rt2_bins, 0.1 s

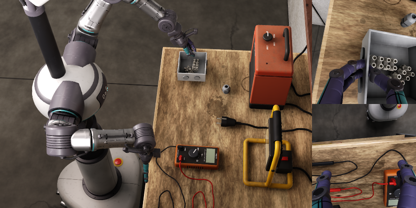R 305 -274 122, 0 0 -100, 0 100 0, 83, tips 0 -50 96, 8 49 97, -8 49 97. L 411 217 67, 52 -12 -84, 0 -99 14, 0, tips 0 5 95, 8 -2 96, -8 -4 96. Camera 483 -949 1492, -11 55 -83, 99 11 -6

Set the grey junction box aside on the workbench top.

0 128 128 128 128 128 128 0 128 128 128 128 128 128 128 128 128 128 130 127 128 128 128 255 128 128 128 128 128 128 128 128 128
